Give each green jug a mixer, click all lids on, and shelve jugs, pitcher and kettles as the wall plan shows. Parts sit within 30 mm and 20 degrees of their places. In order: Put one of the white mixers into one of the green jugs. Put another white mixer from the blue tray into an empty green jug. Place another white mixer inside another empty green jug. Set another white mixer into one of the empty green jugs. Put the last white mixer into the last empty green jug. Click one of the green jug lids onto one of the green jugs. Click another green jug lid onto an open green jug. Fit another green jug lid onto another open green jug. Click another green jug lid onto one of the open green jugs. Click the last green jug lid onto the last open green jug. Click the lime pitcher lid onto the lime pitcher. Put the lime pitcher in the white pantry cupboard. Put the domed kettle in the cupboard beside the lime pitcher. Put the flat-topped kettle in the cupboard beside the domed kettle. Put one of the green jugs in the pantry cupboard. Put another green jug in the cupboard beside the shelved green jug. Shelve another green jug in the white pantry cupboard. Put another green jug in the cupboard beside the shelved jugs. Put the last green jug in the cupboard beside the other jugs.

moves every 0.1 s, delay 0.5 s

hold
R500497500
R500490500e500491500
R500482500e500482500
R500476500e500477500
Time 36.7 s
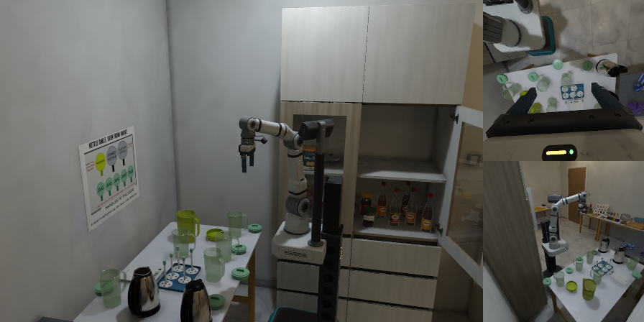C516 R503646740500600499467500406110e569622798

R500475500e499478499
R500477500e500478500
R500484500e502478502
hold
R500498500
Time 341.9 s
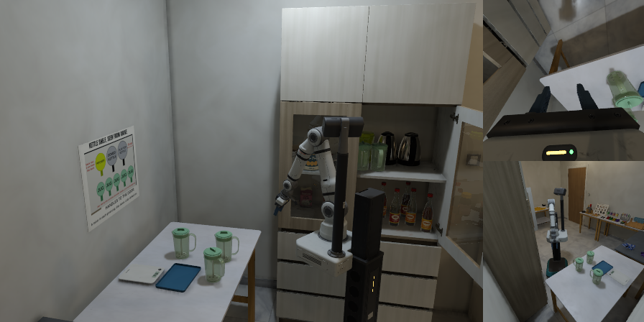C516 R548747833470590531445510417052e597613780

R453527477499484513500
R453526477499484513500
R457524478499485512500
R461522480499487510500
R471516486499490507500
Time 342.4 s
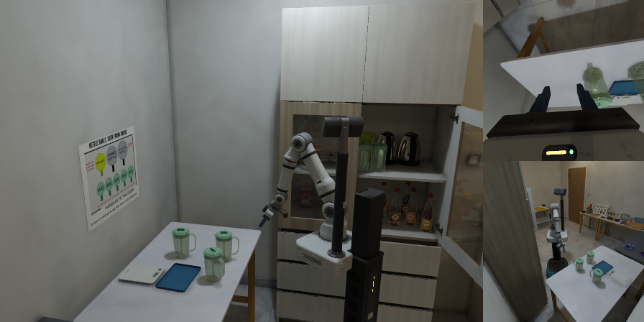C516 R522762822450583524466506406052e576624789

R482511492499493505500
R492505498
hold
hold
hold
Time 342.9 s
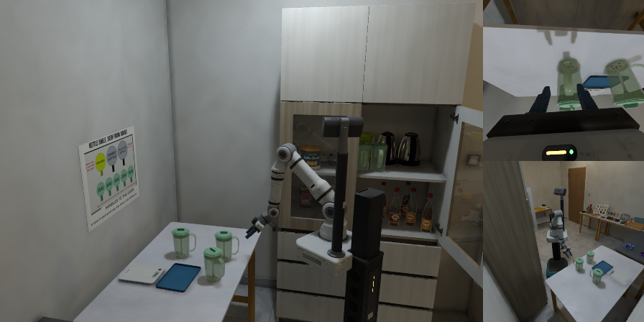C516 R501774811432572508489501401052e557641795

hold
R497502502500499500500
R493506503500498500500
R486513504500497500500
R480518505500497500500
R477520503500498500500
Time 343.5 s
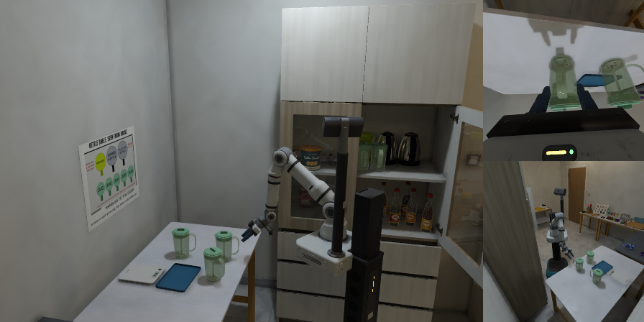C516 R495778808427568502497500400052e554646796

R479519501
R484515499
R489510500
R495504500
hold
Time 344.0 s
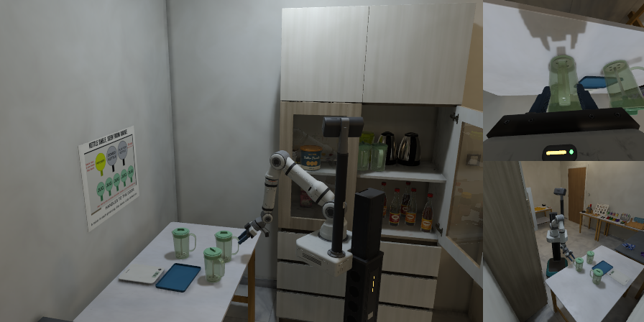C516 R488784810427568499501500400052e550651798

hold
R500500500500500500460
R500500500500500500460
R500500500500500500460
hold
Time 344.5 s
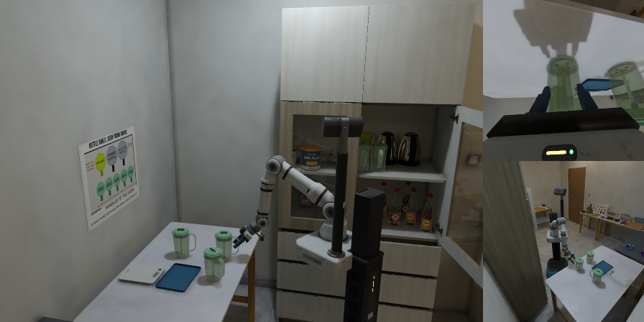C516 R482789810427568499501500400052e545658799

R500500500500500500460
R500500500500500500465
hold
hold
hold
hold
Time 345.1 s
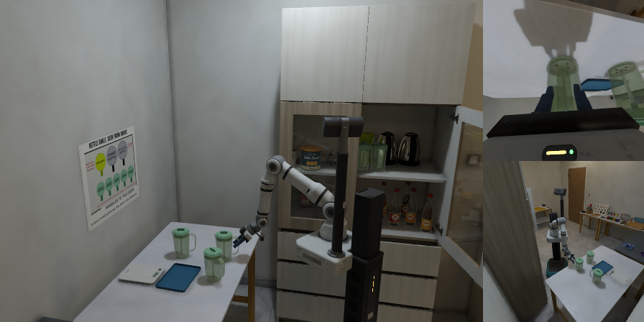C516 R482789810427568499501500400035e545658798

R501494500
R501486500
R504473501
R509463503
R520459507501500501500
R532462511
R540468514
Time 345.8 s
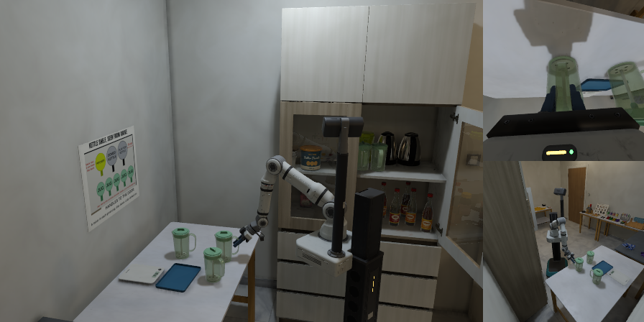C516 R482789810427568499501500400024e545658798

R543472516500500500500
R541476515
R536478513
R526484510
R516490506
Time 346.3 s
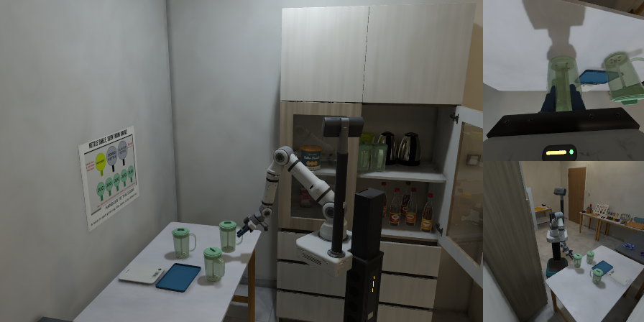C516 R490772812427568500501501400024e557642797

R507496503499501500500
R502498501
hold
hold
R505497502
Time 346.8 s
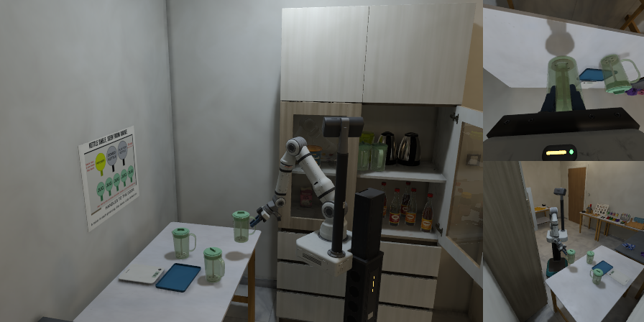C516 R509760819427568500501501400024e574631799

R513492504500499501500
R525485509
R535480513500500501500
R543476516499501501500
R547475517
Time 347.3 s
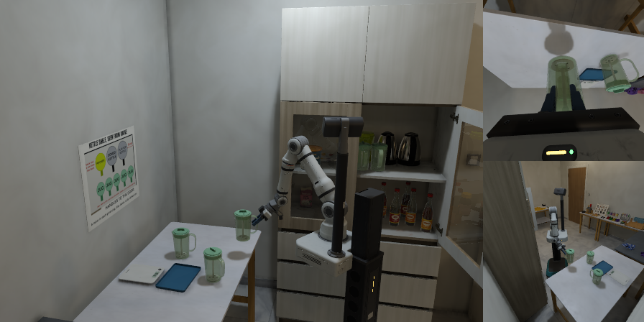C516 R511759820427569500500500400024e575630799

R548475517500502500500
R549476517
R549476516500503500500
R550476516500503499500
R550476515500504500500
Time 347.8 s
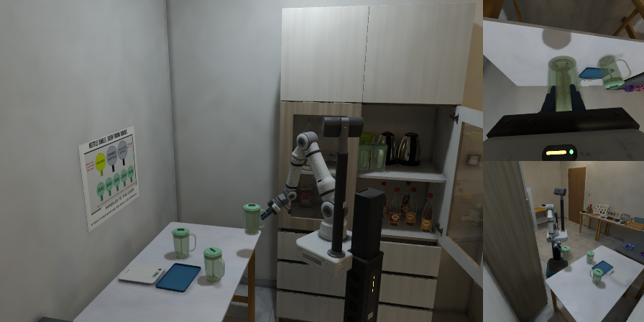C516 R527750826426568499500499400024e588624799

R550476514500504500500
R551475512500505500500
R551475511500506500500
R551475509501507500500
R551476507500508500500
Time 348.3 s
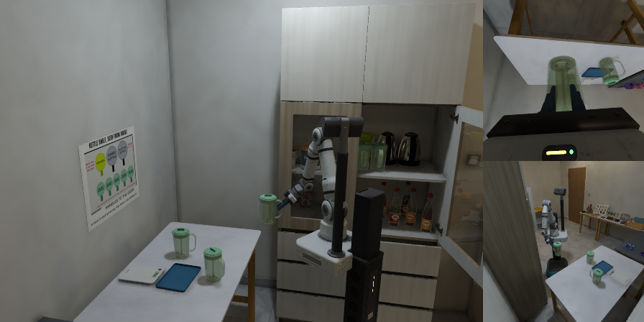C516 R551738834427568502497499400024e608615792

R552476505500509500500
R552476504500510500500
R552475502500510500500
R552476500499511500500
R553476499499513500500
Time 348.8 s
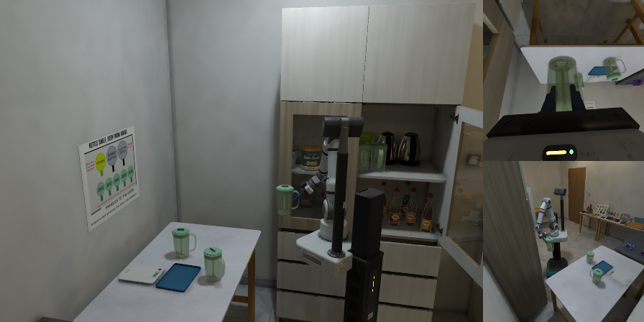C516 R580724840428568511486500401024e621610779

R553477498500514501500
R553477496500515500500
R554478496500516500500
R554479495500518500500
R555480495500519500500
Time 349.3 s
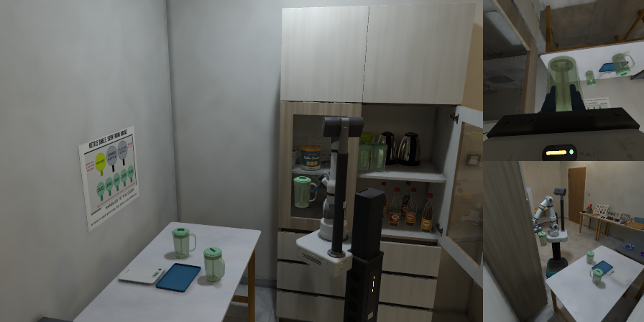C516 R608712840431568523468499405024e624608764

R555480494500520500500
R555480493500520500500
R555481493501520500500
R555481493501520500500
R555481492501521500500
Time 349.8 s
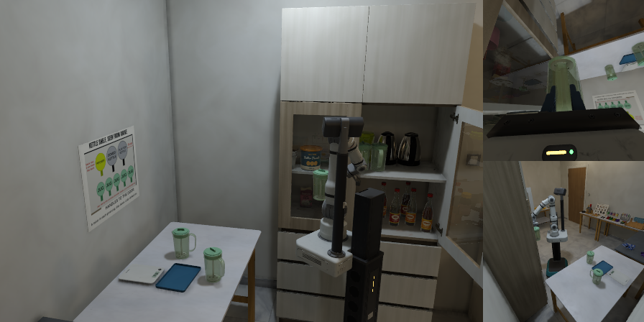C516 R636701837440568542442499418024e621608755

R556481491501521500500
R557480490500521499500
R558480490500520499500
R558480490500520500500
R558480490500520500500
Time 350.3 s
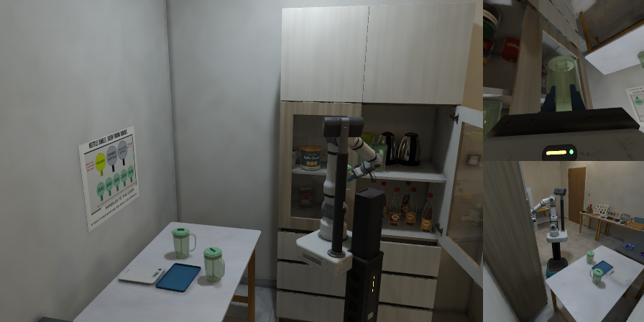C516 R665691832458568560418499443024e618608754

R558480489500519500500
R558480489500519500500
R558480489501519500500
R558480489501519499500
R554480489501517499500
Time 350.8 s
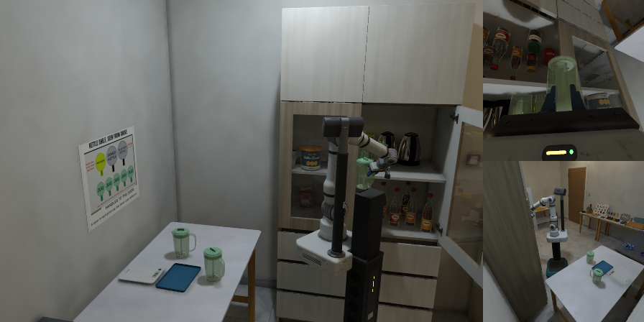C516 R694681826482568571403499476024e621608756

R549482489500516500500
R537487492500512500500
R523492495501507499500
R510495498501503499500
R503498500
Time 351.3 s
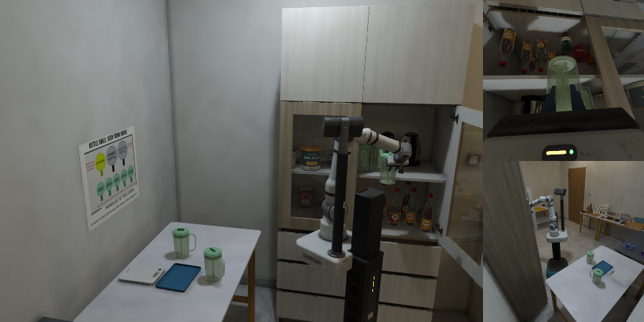C516 R723672819506569573400499509024e629608757

hold
hold
R503499506
R507498513
R510498526
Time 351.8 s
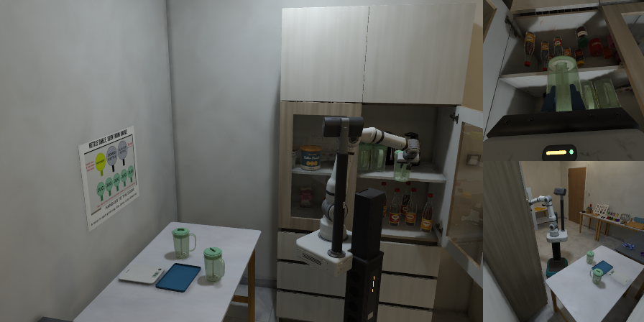C516 R736667816517568571403500523024e635609758

R510498537501501499500
R509498544
R509498546
R509499547
R509499547
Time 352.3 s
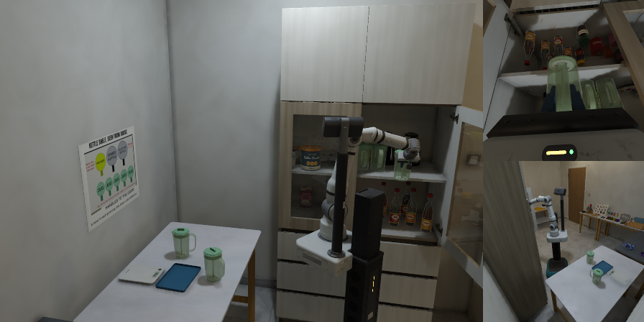C516 R738667819517568571403500523024e637609759

R508499547
R509499546
R509499546
R509499545
R507502539
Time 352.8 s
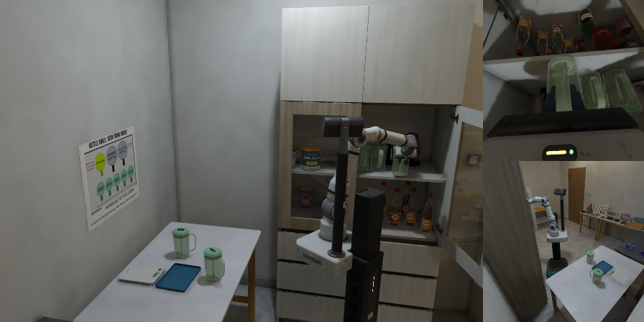C516 R743666842517568571403500524024e646611765

R505506530
R503509516
R501510505500500500528
R500506500
hold
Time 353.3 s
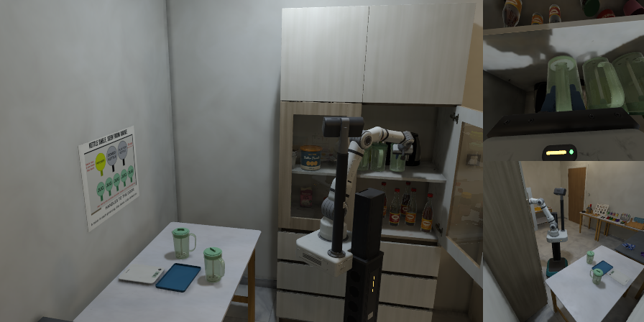C516 R747666864517568571403500524024e656616776

hold
hold
hold
hold
hold
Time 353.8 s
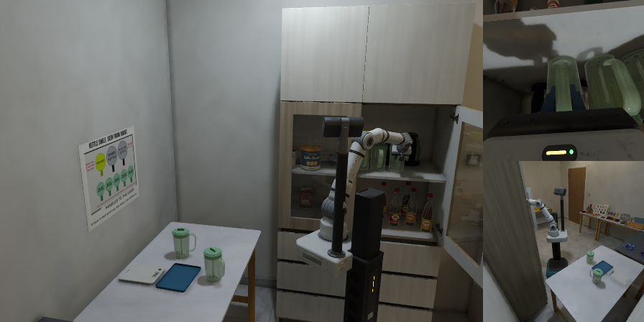C516 R749670872517568571403500524029e660619781

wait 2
R498499494
R496498485
R493497471
R489496460
R482497453498499500500
R474501454496497499500
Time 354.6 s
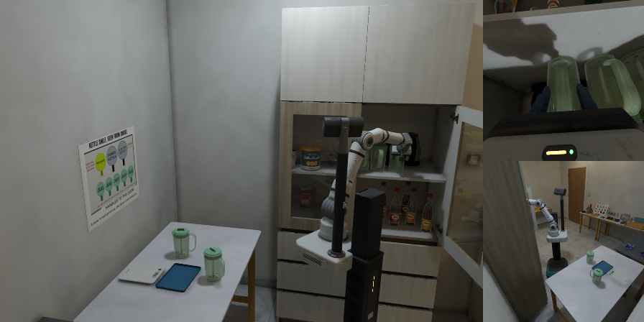C516 R749670872517568571403500524052e660619780

R461508468493495499500
R450515483490493498500
R444519493488491498500
R443520497488491498500
R444520498489491499500
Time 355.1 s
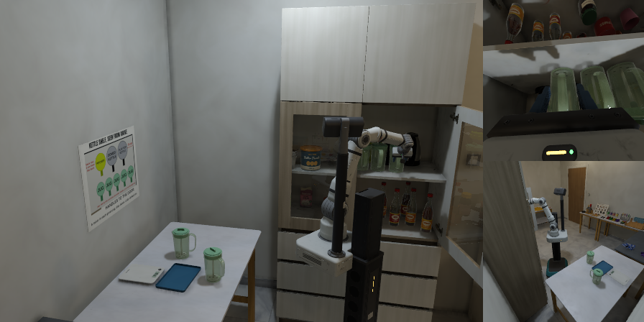C516 R743669854517569570403500523052e652614772

R444520498490490499500
R444519498490490499500
R444519497491490499500
R444520497492490500500
R445520498493490500500
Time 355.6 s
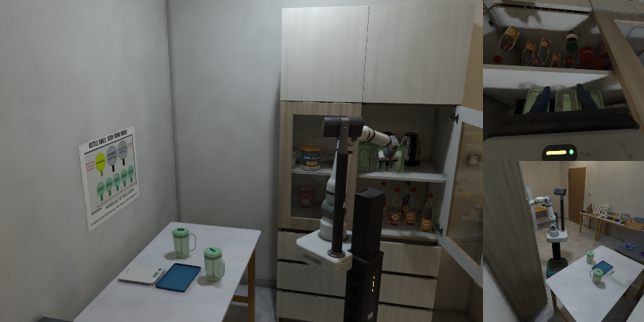C516 R717677847511580559401507510052e634609764

R445520499494489500500
R445520499495489500500
R445521499496489501500
R445521499496489502500
R446521500497488502500
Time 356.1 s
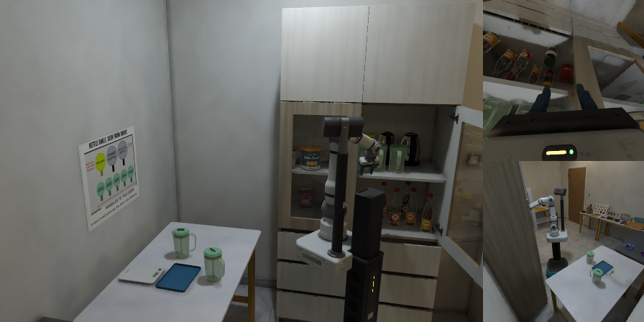C516 R687688847504588547401509491052e622608757

R446521501498488503500
R445521500499489503500
R444521500499489504500
R444520500499488504500
R445519499500488505500
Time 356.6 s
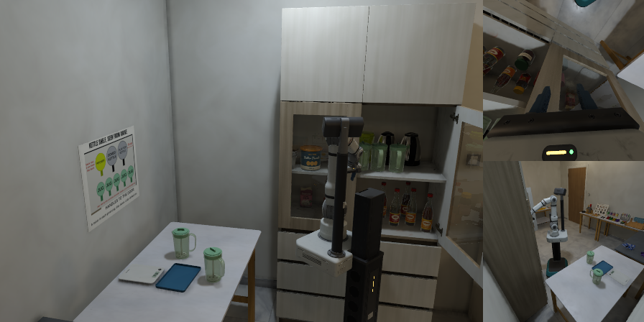C516 R659698847495592540404507472052e617608750

R444519498500489505500
R444519497500489506500
R444518497499489506500
R444517497499490506500
R443517496499490505500
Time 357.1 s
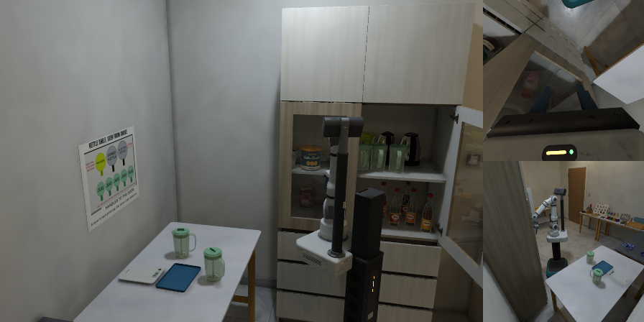C516 R630709847483592535412502452052e619608748

R443517495499490505500
R444516495499490505500
R444516495499490505500
R443515495500490504500
R443515495500490504500
